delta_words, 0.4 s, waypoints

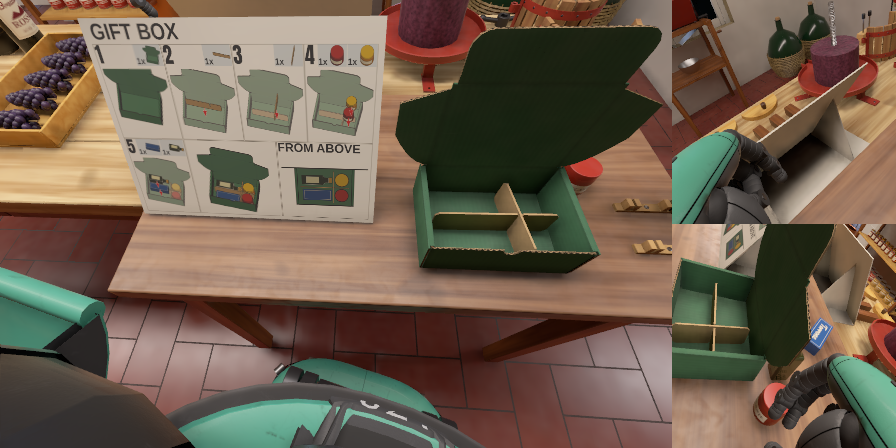R 478 311 291, -9 98 -15, -84 1 55, 17, tips 15 31 124, 24 63 125, 6 63 125, -10 40 66, -22 39 60. L -283 220 557, 37 92 -12, -42 5 -91, 36, tips 15 -12 125, 16 -82 126, 7 -44 75, -10 -40 66, -22 -39 60. Base. Head 17 51. Camera 464, -4 86 51, 100 4 0

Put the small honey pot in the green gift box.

R right 0 close 1t500499500i500500500m500500500r500500500l500500500 L left 22 down 74 away 15 tipnear 3 ccw 2 tipright 1 open 1t500502500i500499500m500500500r500500500l500500500 B500500500
